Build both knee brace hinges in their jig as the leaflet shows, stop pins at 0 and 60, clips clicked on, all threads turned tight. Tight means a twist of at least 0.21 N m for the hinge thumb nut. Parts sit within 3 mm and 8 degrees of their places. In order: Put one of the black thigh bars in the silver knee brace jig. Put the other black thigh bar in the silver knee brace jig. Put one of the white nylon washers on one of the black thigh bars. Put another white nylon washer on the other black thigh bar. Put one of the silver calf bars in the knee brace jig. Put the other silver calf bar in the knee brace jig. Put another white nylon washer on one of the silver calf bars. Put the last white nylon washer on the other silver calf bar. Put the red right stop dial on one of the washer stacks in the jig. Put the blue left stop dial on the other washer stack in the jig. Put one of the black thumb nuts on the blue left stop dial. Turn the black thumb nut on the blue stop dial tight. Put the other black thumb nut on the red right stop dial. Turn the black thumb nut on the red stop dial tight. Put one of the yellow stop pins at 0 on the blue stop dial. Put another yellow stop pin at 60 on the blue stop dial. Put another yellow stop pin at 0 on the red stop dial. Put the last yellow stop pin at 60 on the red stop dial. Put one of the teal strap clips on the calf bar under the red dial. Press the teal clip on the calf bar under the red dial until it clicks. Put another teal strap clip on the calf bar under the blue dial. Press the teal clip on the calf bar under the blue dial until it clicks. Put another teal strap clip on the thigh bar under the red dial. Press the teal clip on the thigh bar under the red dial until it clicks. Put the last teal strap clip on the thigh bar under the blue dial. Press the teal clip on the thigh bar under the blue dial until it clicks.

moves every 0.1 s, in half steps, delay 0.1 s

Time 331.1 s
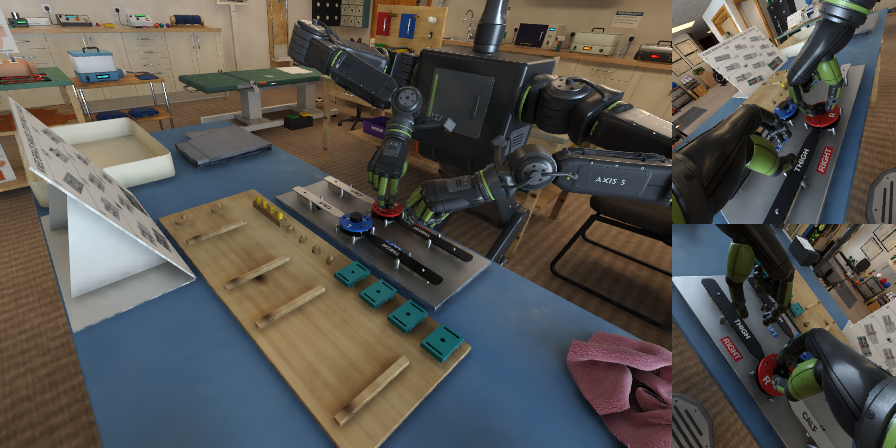C533 R534594422501600499460500408018t517530624i523561625m506565625r490543556l478542551e483521485 L548593398478594525597524497024t515473625i524433625m506433625r490460566l479461560e655549364

hold
R499498504
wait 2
Rt500515496m500490496
hold
R500498504
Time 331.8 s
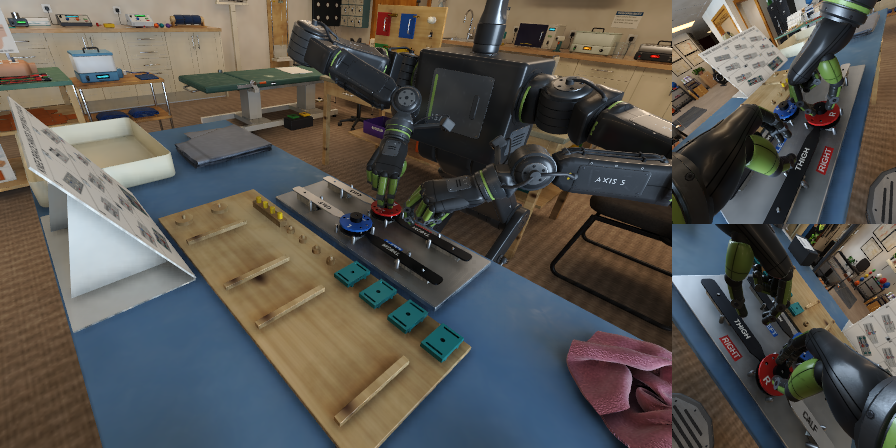C533 R534594422501600499460500408018t516530624i523561625m506565625r490543556l478542551e483520485 L548593398478594525597524497024t515473625i524433625m506433625r490460566l479461560e655549364

hold
R500498504
Rt500513496i500497499m500491496
Rt500515495i500496499m500490496
Rt499509497i500499499m500493497l500500499
Rt499505499i500499500m500496499
Rt500500501i499500500m500499500l500500501
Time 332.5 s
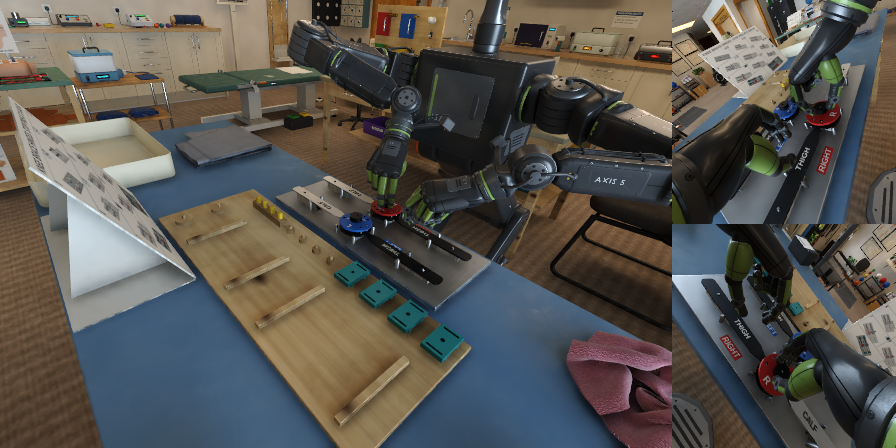C533 R534594422501600499460500408019t516530624i524562625m506565625r490543556l478542551e483520485 L548593398478594525597524497024t515473625i524433625m506433625r490460566l479461560e655549364

Rt500498500i500502500m500502500l500500501
Rt500496500i500504500m500504500
Rt500495499i500507500m500505500r500499502l500500501
Rt500495500m500504500r500500504l501498505
